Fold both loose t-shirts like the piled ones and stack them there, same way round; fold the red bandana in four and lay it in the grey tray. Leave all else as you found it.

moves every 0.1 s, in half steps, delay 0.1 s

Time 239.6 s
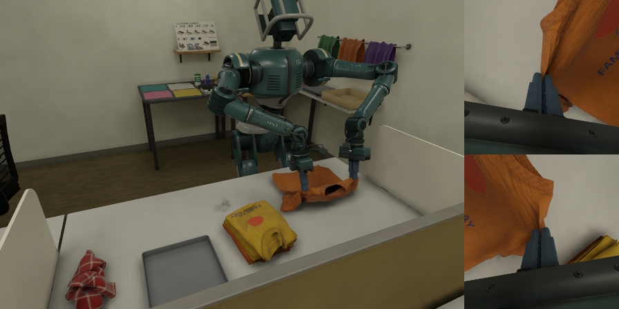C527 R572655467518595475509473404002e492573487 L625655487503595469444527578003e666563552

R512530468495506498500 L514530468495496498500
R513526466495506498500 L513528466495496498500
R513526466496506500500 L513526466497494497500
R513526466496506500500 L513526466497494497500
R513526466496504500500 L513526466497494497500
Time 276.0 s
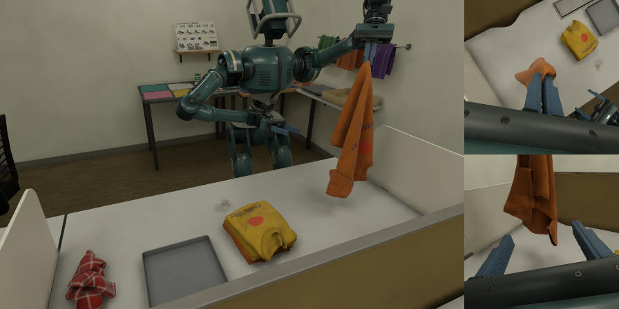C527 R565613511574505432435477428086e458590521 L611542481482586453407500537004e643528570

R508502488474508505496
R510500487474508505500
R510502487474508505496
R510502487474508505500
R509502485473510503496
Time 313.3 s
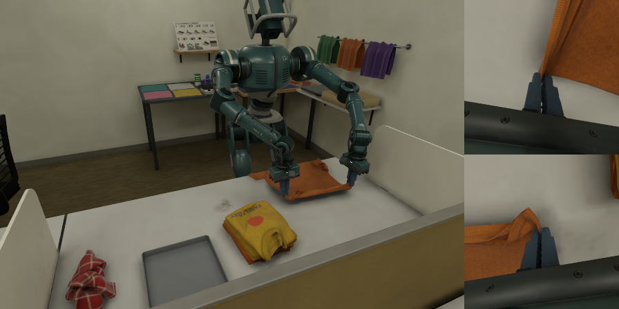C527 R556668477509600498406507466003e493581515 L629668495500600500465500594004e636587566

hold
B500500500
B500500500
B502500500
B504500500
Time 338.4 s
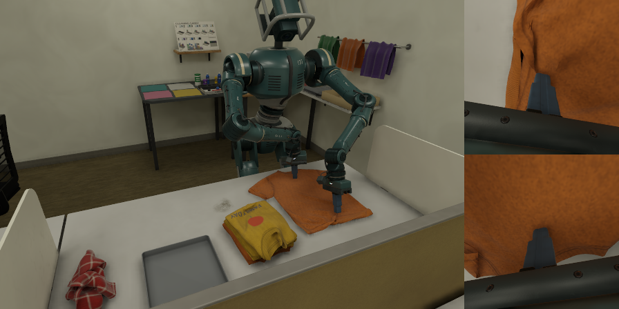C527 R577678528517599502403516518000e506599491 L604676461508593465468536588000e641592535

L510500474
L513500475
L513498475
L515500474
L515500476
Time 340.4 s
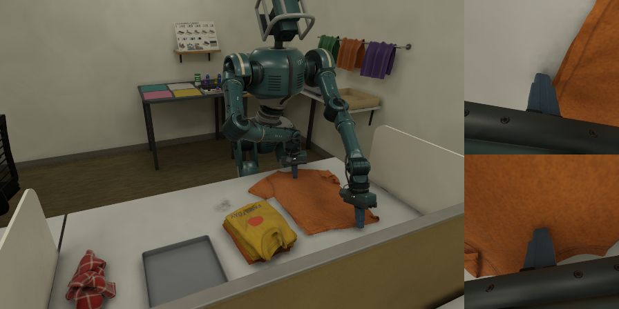C527 R577678528517599502403516518000e506599491 L617676440508593464468536587000e611595529

R497498499 L505486511501494502500e596490503
R497494499 L508484518503492501500e587488508
R497486499 L506474524503488503500
R496478495 L506460534504482505500
R495478494 L510456542502478505500
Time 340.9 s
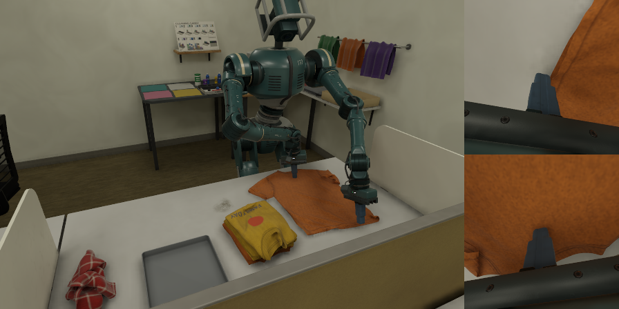C527 R576676528517599502403516518000e505598491 L618672443509594466462535586000e628593530

R494482492 L508464547504476505500
R493488490500498500500 L504474549505476506500
R491490491500492500500 L501482548505474506500
R490492487500488500500 L501486552505470506500
R488494483500488500500 L501488552505470506500
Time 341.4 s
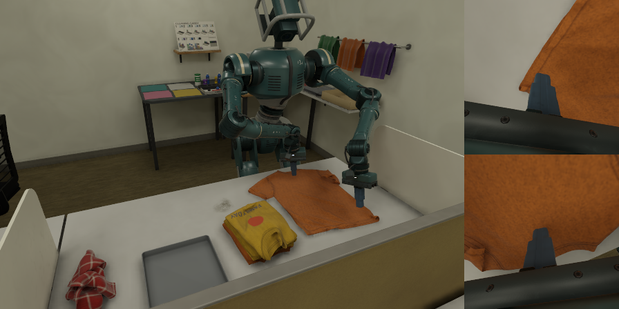C527 R575672526517599502403516517000e502595490 L620663454511595470444530577000e646586535

R485496481498488501500 L502490554505472506500
R482496479498488501500 L499490557506472508500
R483496477500488500500 L498490560506470508500
R482496475500486500500e480476494 L497492558507470506500
R481498476498488501500e482478495 L496494559507470506500
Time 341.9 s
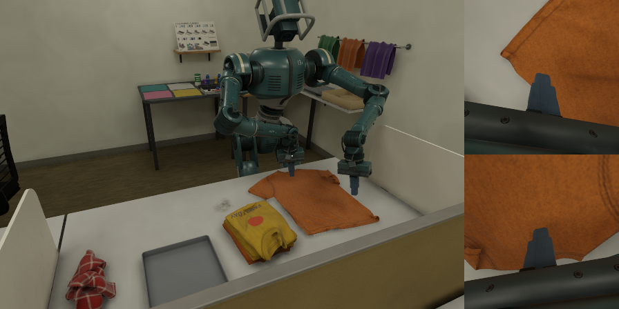C527 R571670520516599503401516504000e497591488 L620659470511597478422522558000e655584540

R482496475498488501500e481480496 L494494560505470506500
R481498476500488500500e479484498 L492494561505472506500
R482498475500488500500 L489494559505472506500
R483498477498488501500 L487498558505470506500
R486498478498488501500 L484500557505470506500
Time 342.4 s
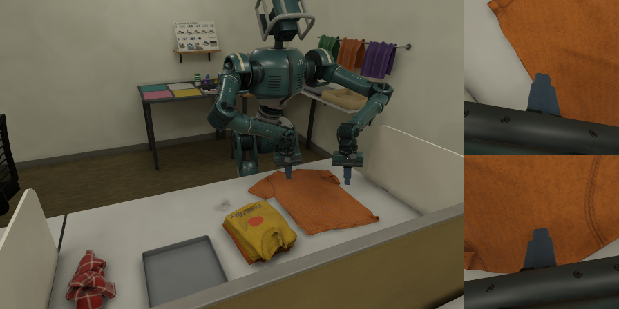C527 R566670514516599504402516493000e492586487 L618658485511598485409516539000e662583546

R487500480500488500500 L483500556505472506500
R488502479500488500500 L479502555505472506500
R489504481498490501500 L476508559507472506500
R489506481498492501500 L472512561505472506500
R489508481500492500500 L470516561505474506500
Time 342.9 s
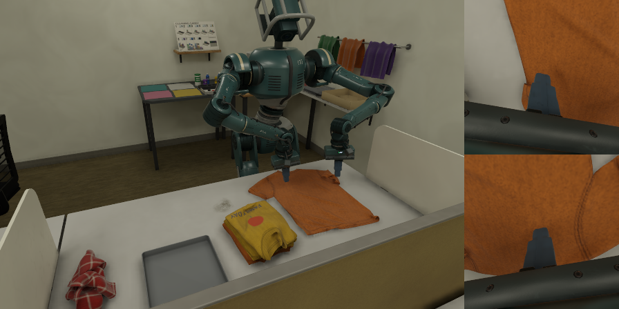C527 R562670508515599505403516482000e488583487 L613658502507599493401508511000e666586551

R490510483500490500500 L468520560505474506500
R492512486500490500500 L469524553505472506500
R492514488498492501500 L473526547505472506500
R494518492498494501500 L477532537505478506500
R496520495500494500500 L481538526504484505500
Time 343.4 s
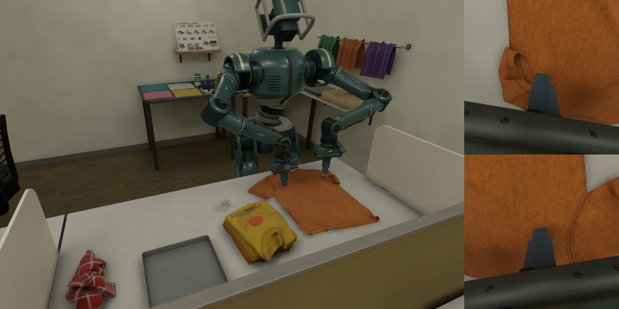C527 R559673504514599505405515473000e487583487 L605664516503600498401502486000e667593555

R497520499 L487540515501490502500
R500520500 L491538509e490514498
R500514500 L495526504
L498510501
hold
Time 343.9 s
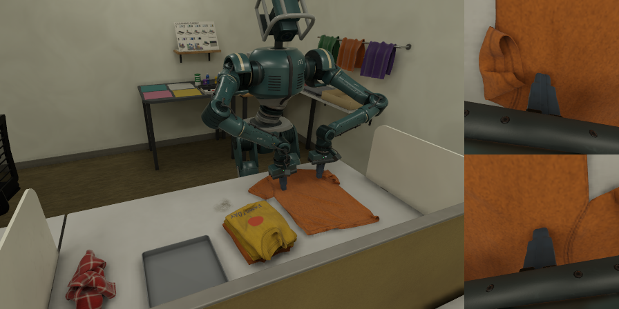C527 R559678503514599506406515471000e487585488 L602673520501600500402501478000e664598556

hold
hold
R500502500
R500504500
R501504502
R501506502
hold
R500504500
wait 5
L499510507501502502500
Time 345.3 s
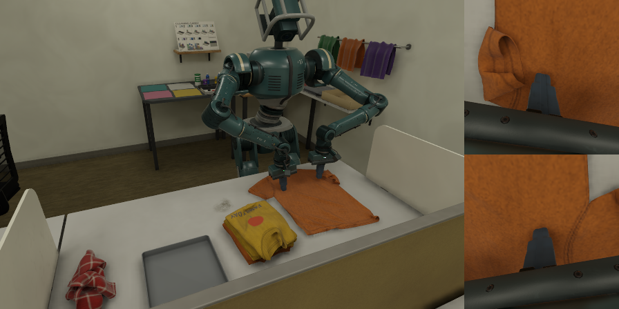C527 R559678503514599506405515471000e487586488 L601673521501600500402501478000e664598556

L499518513
L503520516
L506514515
L513508514
L520502511
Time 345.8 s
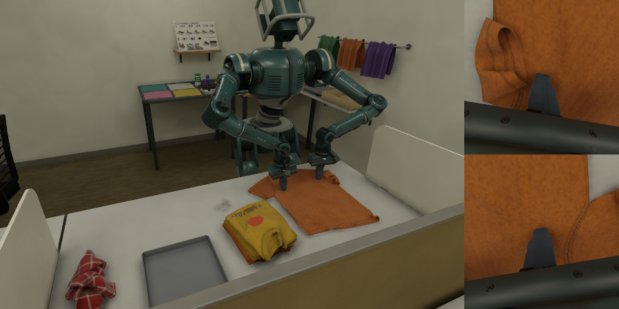C527 R559678503514599506405515471000e487586488 L602677524500600500402500479000e665600558

L525500511
L526500510
L528500509
L528500509
L528500509
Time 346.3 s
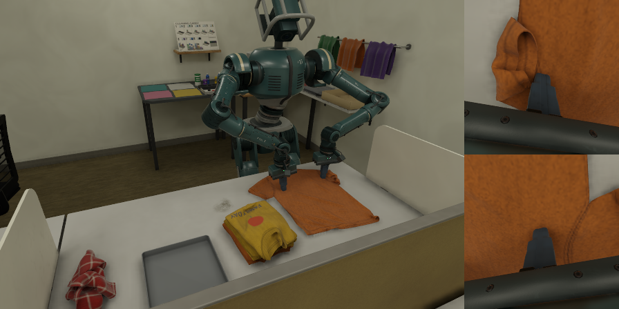C527 R559678503514599506405515471000e487586488 L608677526500600500402500479000e670598563

L531500510
L533498510
L534498511
L534500511
L534500511
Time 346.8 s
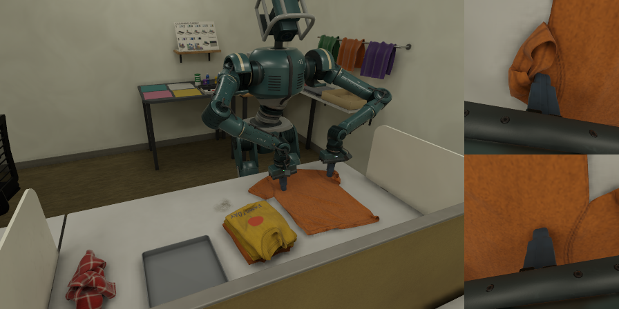C527 R559678503514599506405515471000e487586488 L618677530500600500402500479000e675595569

L533500510
L535500509
L535502509
L535502511
L535500511
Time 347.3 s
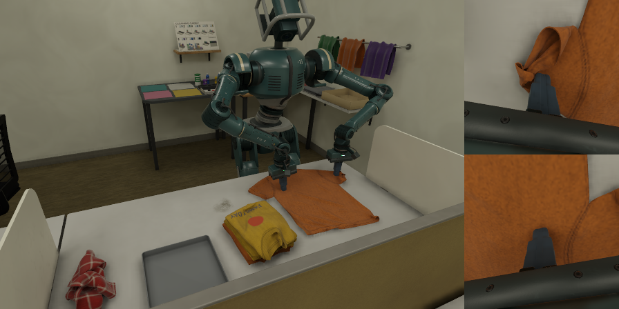C527 R559678503514599506405515471000e487586488 L627677532500600500402500479000e679592576

L535500511e514480522
L535500511
L535500511
L535498511
L532494508
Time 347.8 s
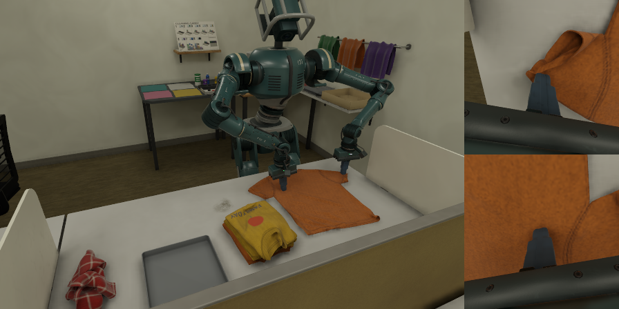C527 R559678503514599506405515471000e487585488 L636677535500600500402500479000e682588583

L522478505
L510460502
L492440497
L480432494
L483454497
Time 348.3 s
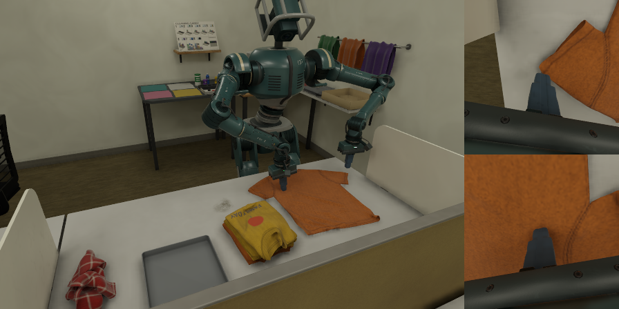C527 R559678503514599506405515471000e487585488 L639667536500600499402500479000e685584588

L493482499
hold
hold
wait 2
R502488499500500500510 L497502499503498501510
R504472498500500500515 L494502496503496501515
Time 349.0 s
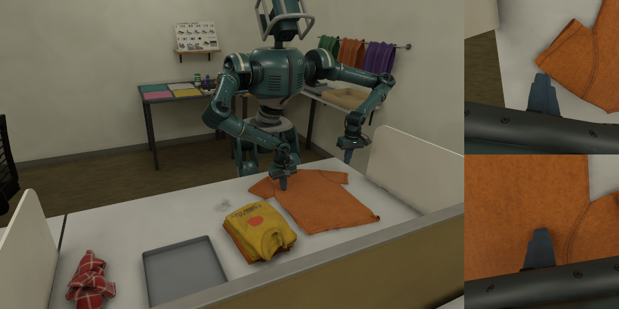C527 R559678503514599506405515471000e487585488 L637662536500600500402500479000e685582587

R506458493496502502500 L491500495500494500500
R506454484495506502509 L489500496500492500514
R509456472490512507500 L487502495500494500500
R511462460484518509508 L488502492500494500507
R515468445483520510500e533474490 L490504493
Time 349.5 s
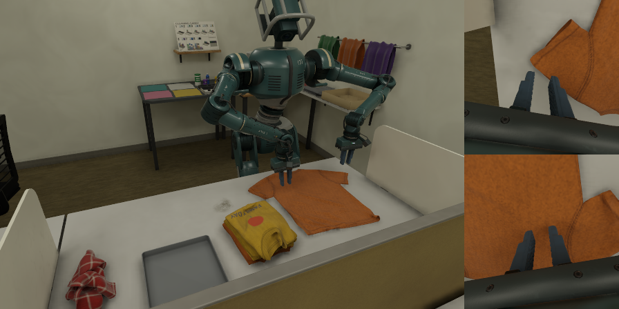C527 R560668500512599501404512475022e487580487 L635663535500600501403500474022e684583585

R518474437483520512504 L490504493500496500505
R517482440487516510500 L491506495500496500500
R513490450490512507500 L494504496
R507496471 L497502499500498500500
hold
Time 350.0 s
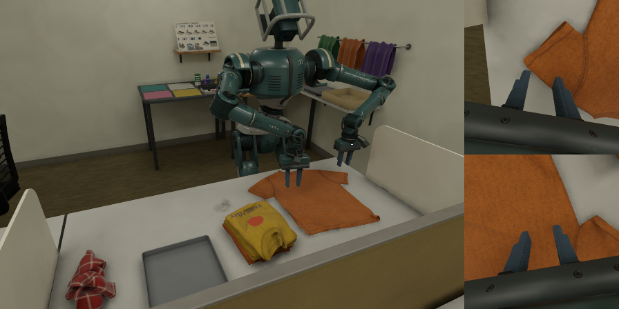C527 R564662485502599487401501490034e495576485 L632664533500600501404500471034e683585582

hold
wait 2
L499500498
L498500495500502500500 B500500502
L494500492 B500500507
L491500489500504500500 B500500511
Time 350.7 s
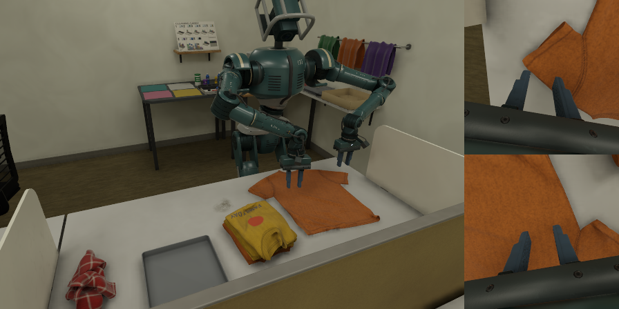C527 R565662484502599486400500490034e496576485 L632664533500600501405500470034e683585582

L489500485500506500500 B500500514
L489500485500506500500e495498478 B500500514
L489500485500506500500 B500500514
L491500489 B500500511
L494500492500502500500 B500500508
